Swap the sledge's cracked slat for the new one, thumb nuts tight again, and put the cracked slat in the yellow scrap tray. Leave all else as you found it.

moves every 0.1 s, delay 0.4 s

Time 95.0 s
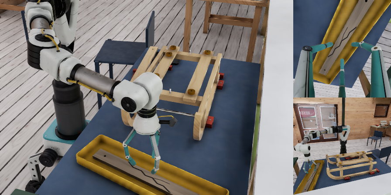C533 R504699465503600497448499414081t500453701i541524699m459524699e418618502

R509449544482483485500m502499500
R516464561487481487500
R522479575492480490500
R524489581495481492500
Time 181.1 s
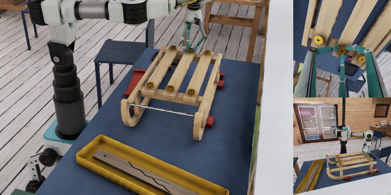C533 R556682639499600500421500561023t500482698i515509699m485510699e490612578

R500498501500545500500
hold
Ri465483483m530480485
hold
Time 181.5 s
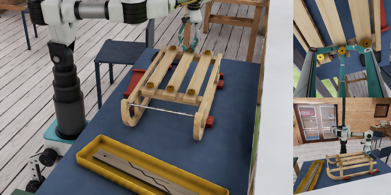C533 R556682639500600500475500597023t500482698i515509699m485510698e490612578

hold
hold
R499499501500497500500t500512497i481491494m516489494
R499499501500491500500t500501500i500500501m500500501
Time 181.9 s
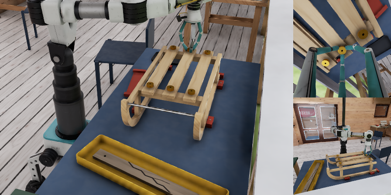C533 R556682639500600500497500600023t500482698i515509699m485510698e490612578

R499499501500478500500t500499500i501500500m499500500
R499499501499464500500t500499499i501501499m499501499
R499499501499450500500t500499499i501501499m499501499
R499499501500440500500t500498500i502500500m499501500
R499499501500434500500
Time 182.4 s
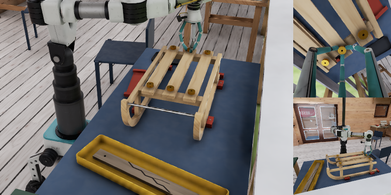C533 R556681639500600501483499599028t500479698i517510700m483511699e490612578

R499499501500432500500i503501500m497501500
R500499501500431499500t500499501i503502500m497501500
R499499501500431499500t500498501m497501500
R499499501500430500500t500498501
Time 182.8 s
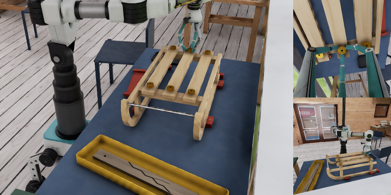C533 R556681639500600500434500575031t500478698i519511699m482511699e490612578

R499499501500430500500m499500501
R499499501500430500500
R499499501500431500500
R499499501500431500500
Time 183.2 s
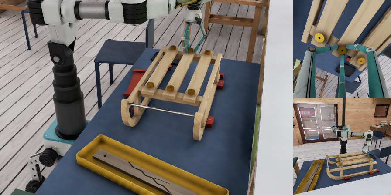C533 R556681638500600500400500499037t500475699i522512699m479513699e490612578

R499499501500431500500
R499499502500430500500
R499499501500430500500
R499499501500430500500
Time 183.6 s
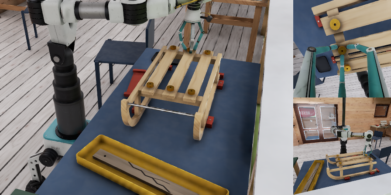C533 R556681638500600500423500437037t500475699i522512699m478513700e490613578

R499499501500431500500
R499499501500431500500
R499498501500431500500
R499499501500430500500
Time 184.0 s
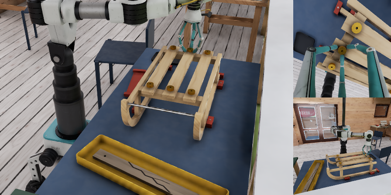C533 R556682639500600500498500400037t500475699i522512699m478513700e490613578

R499499501500430500500
R499499501500429500500
R499499501500432500500
R499499501500449500500
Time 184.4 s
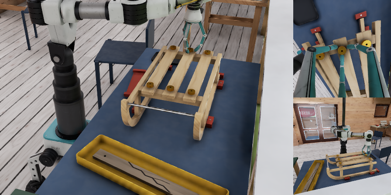C533 R556681639500600500561500421037t500475699i522512699m478513700e490613578

hold
hold
hold
hold
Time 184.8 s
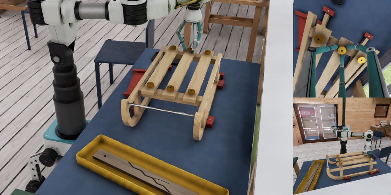C533 R556681639500600500598500482037t500475699i522512699m478513700e490613578

hold
Rt500504500i496498500m505497499
R499499501500501500500
R499499501500503500500t500504500i496498500m504497500
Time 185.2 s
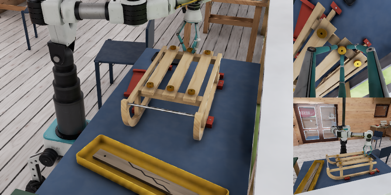C533 R556681639500600500600500492037t500475699i522512699m478513700e490613578

R499499501500506500500t500504500i496498500m503498500
R499499501500511500500t500504500m499500500
R499499501500518500500t500505499i494496498m507496498
R499499501500529500500t500514494i481489492m520488492
R500499501500541500500t500518493i476487490m525485490
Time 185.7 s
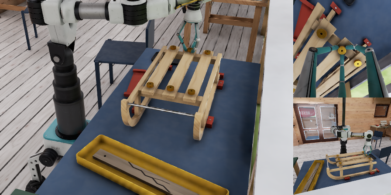C533 R556681638500600500599500489027t500480699i517510699m483510700e490613578

R499499502500553500500m523486490
R499498502500562500500
R499498502500566500500
R499498502500568500500
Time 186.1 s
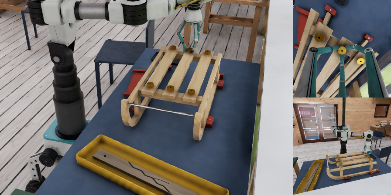C533 R556682638500600500593500463024t500481698i516509699m485509699e490613578

R499498501500569500500
R499498501500569500500
R500498501500569500500
R500498501499569500500
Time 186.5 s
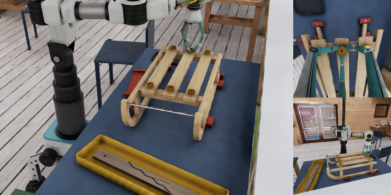C533 R556682638500600500539500408024t500482698i516509699m485510699e490613578

R500498502499570500500
R499498502499570500500t500518494i475488490m524484489
R499498501500570499500t500521493i472486488m527482487
R499498501500569499500t500523492i468483486m530480485
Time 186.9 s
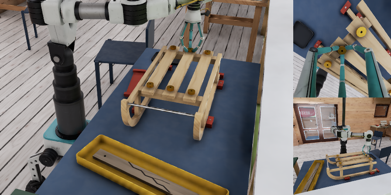C533 R556682638500600500473500404024t500482698i516509699m485510699e490613578

R499498501500569499500i468483485
R499498501500569500500m531481485
R500498501500569500500
R500498501500569500500
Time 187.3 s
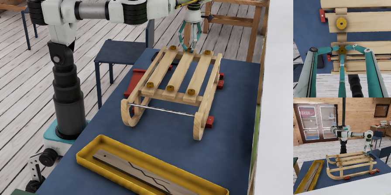C533 R556682638500600500414500450023t500482698i515509699m485509699e490613578

R499498502500569500500
R499498502500569500500t500524491i467482484m532480484
R499498501500566500500
R499498501500563500500
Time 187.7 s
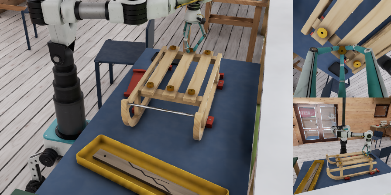C533 R556682638500600500405500532023t500482698i515509699m485509699e490613578

R499498501500555500500
R499498501499548500500t500517495i475489490m523484490
R499498501499538500500i473489489m523483489
R499498502499530500500t500520493i469488487m525480487
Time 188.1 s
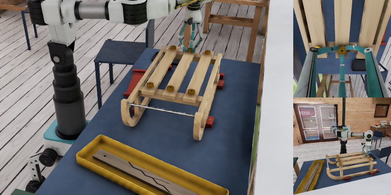C533 R556682638500600500451500587023t500482698i516508699m485510699e490612578

R499498501500519500500t500523491i466487485m528478485
Rt500525491i464486484m529477485
R499498501i464487484
Rt500524491m529476484
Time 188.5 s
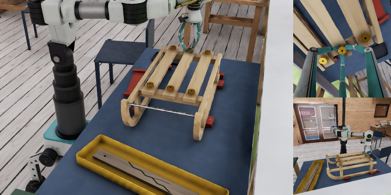C533 R556682639500600500490500600023t500482698i517507699m486510699e490612578

hold
hold
Ri463488484m528475485
hold
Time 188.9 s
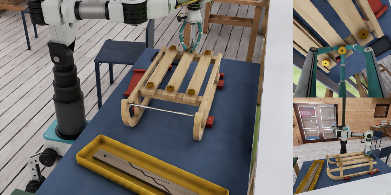C533 R556682638500600500495500600023t500482698i517507699m486511698e490612578

hold
R498497501i463489484m528474484
hold
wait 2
Rt500512496i480494493m515487493
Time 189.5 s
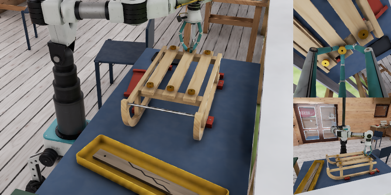C533 R556682638500600500495500600023t500482698i517508699m486510699e490612578

R499495501t500501500i500500501m501500500
R499486501500499500500t500499500i501500500m499500500
R498475501500497499500t500499500i501501500m499500500
R495458501500491497500t500498500i501501499m499500500
R490447499501486493500t500495500i504503500m495502500
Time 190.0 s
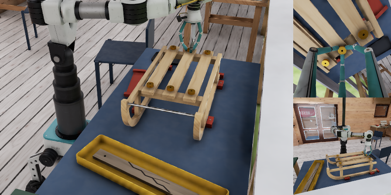C533 R556682638500600500495500600024t500481698i517508699m485510699e490612578

R483445496501479487500t500489500i509506500m490505500e486468464
R474451494502475481500t500484500i513508500m486507500
R468461493501473476500t500482501i515509500m484508500
R466468493501472474500t500483501i515509500m484509500
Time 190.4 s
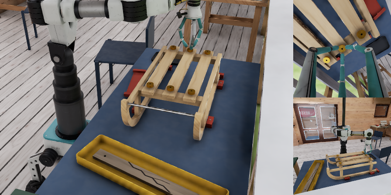C533 R555671638503600501488500599031t500478699i520510699m482512699e489607576

R466472493499473473500t500483500i515509500m484509500
R466474493497473472500t500483500i515509500m485509500
R466474493495475472500i511507500m489506500
R466475493493476472500
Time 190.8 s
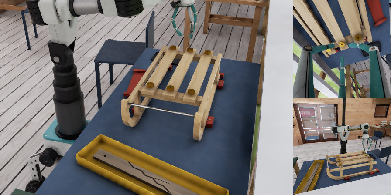C533 R549658637522597505464503593067t500459699i535519699m466520699e482598558

R468476494491477472500
R469478495490479472500
R473481495491483475500
R478484497492487480500
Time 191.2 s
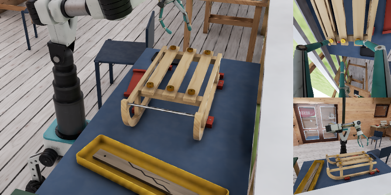C533 R541649634549586513442521579107t500440699i552530699m449530699e471594541

R486490498495492487500
R493494500
hold
hold
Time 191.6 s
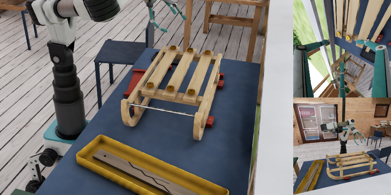C533 R532640632571568519437549560109t500439699i553530699m448530699e463592532

hold
hold
hold
hold
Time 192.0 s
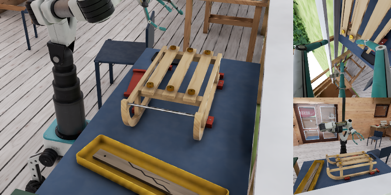C533 R531639632574564520438554557109t500439699i553530699m448530699e461592531

R500500501
hold
hold
R499500502
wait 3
R499499501
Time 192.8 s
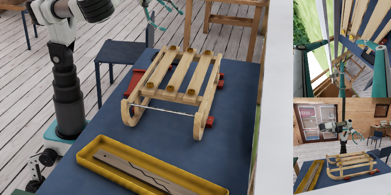C533 R531639632574564520438554557109t500439699i553530699m448530699e461592531

hold
hold
hold
hold
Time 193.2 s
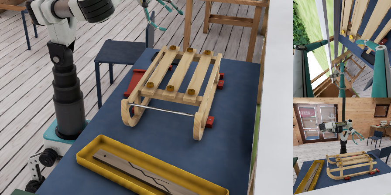C533 R531639632574564520438554557109t500439699i553530699m448530699e461592531

hold
hold
hold
hold
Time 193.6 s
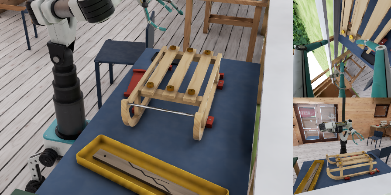C533 R531639632574564520438554557109t500439699i553530699m448530699e461592531

done
